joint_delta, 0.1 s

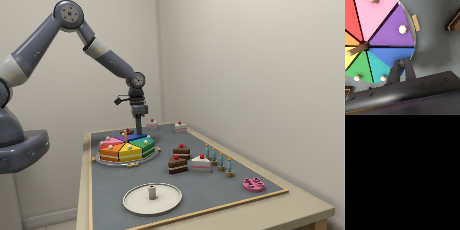R joints -20 51 79 0 50 15, 531 172 88, -1 0 -100, -9 100 0, 14. Torso joints 548. Base. Camera 540 -864 348, 13 97 -19, 99 -15 -5

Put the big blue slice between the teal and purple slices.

R500507500500494500496 B500500500
